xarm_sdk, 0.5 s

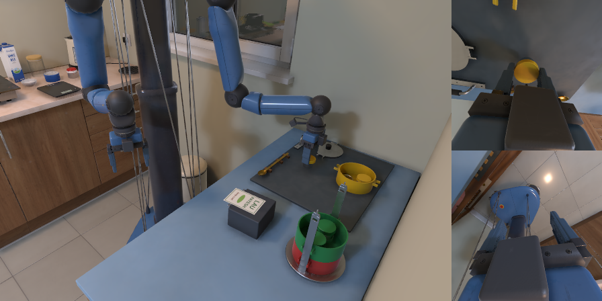R 271 -168 139, 0 0 -100, 0 -100 0, 94. L 358 500 75, 0 0 -100, 47 -88 0, 50. Base. Camera 1140 -186 716, -78 32 -53, 37 93 3
right.set_servo_cartesian([271.1, -168.3, 139.4, 179.9, 0.0, 0.0])
right.set_gripper_position(850)
left.set_servo_cartesian([357.7, 500.0, 74.5, 180.0, -0.2, 28.0])
left.set_gripper_position(452)
base.move(0.0, 0.0, 0.0)

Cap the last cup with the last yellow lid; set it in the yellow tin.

right.set_servo_cartesian([270.0, -169.7, 139.4, 180.0, -0.1, 0.0])
left.set_servo_cartesian([403.5, 546.8, 118.3, 180.0, -0.1, 28.0])
left.set_gripper_position(370)
base.move(-0.2, -0.3, 0.0)
